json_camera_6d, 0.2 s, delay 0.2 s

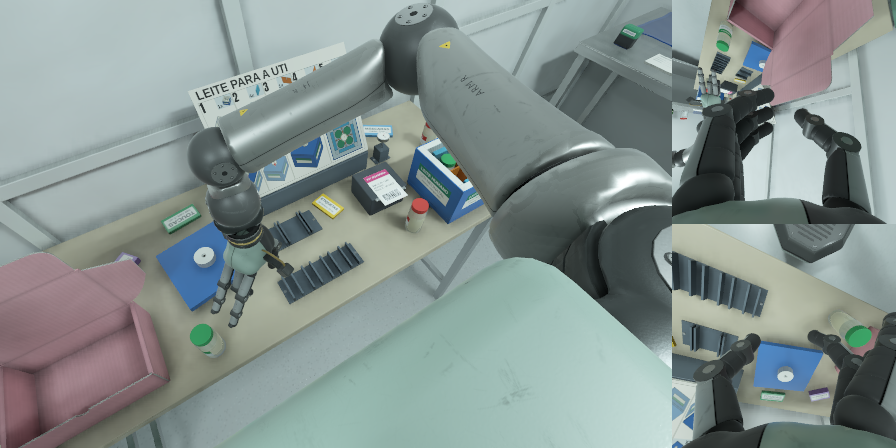R -153 106 670, -2 60 80, -52 68 -52, 55, tips 0 -37 145, 23 103 129, 0 36 146, -23 100 131. L -590 180 330, 24 -15 96, -94 -29 19, 24, tips 0 21 145, 23 -20 147, 0 -20 147, -23 -20 147. Base. Camera 788, 0 -57 -82
{"right": {"position": [-0.153, 0.106, 0.670], "rotation": [0.853, 0.425, -0.302, -0.521, 0.677, -0.519], "gripper": 0.055, "thumb": [0.000, -0.037, 0.145], "index": [0.023, 0.103, 0.129], "middle": [0.000, 0.036, 0.146], "ring": [-0.023, 0.100, 0.131]}, "left": {"position": [-0.590, 0.180, 0.330], "rotation": [-0.247, 0.946, 0.209, -0.939, -0.286, 0.189], "gripper": 0.024, "thumb": [0.000, 0.021, 0.145], "index": [0.023, -0.020, 0.147], "middle": [0.000, -0.020, 0.147], "ring": [-0.023, -0.020, 0.147]}, "base": [0.000, 0.000, 0.000]}

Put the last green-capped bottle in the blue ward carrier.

{"right": {"position": [-0.231, 0.162, 0.638], "rotation": [0.648, 0.621, -0.441, -0.761, 0.507, -0.405], "gripper": 0.056, "thumb": [0.000, -0.038, 0.145], "index": [0.023, 0.103, 0.129], "middle": [0.000, 0.036, 0.146], "ring": [-0.023, 0.103, 0.128]}, "left": {"position": [-0.590, 0.181, 0.330], "rotation": [-0.247, 0.947, 0.207, -0.939, -0.286, 0.190], "gripper": 0.023, "thumb": [0.000, 0.022, 0.145], "index": [0.023, -0.020, 0.147], "middle": [0.000, -0.020, 0.146], "ring": [-0.023, -0.020, 0.147]}, "base": [0.000, 0.000, 0.000]}
